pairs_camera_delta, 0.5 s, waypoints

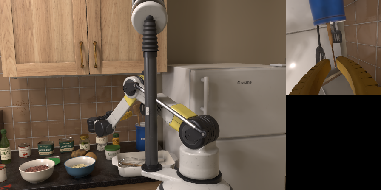R -80 109 1769, 75 -23 62, -65 -8 75, 15. Camera 625, -2 -99 -15

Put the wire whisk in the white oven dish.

position x=+17 y=-20 z=-26 rotation rx=-17.7 ry=-0.4 rz=-6.4 grip=+52
